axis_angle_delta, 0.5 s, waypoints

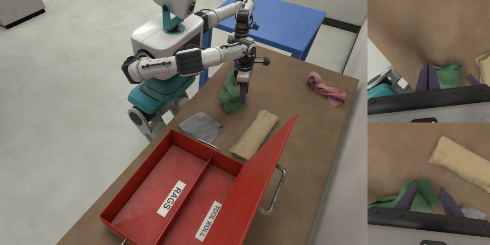R 432 64 83, 14 6 -99, 29 -96 -2, 65. L 307 224 96, 13 -12 -98, 94 -29 16, 2. Base. Camera 704 -803 904, -38 53 -76, 81 59 1

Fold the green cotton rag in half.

right position: 0.9 1.9 -4.2; rotation: -0.22 0.53 -0.82 13.2; gripper: 6.2
left position: 0.0 0.0 0.0; rotation: -0.81 0.56 0.18 0.1; gripper: 0.1
base: 0.0 0.0 0.0
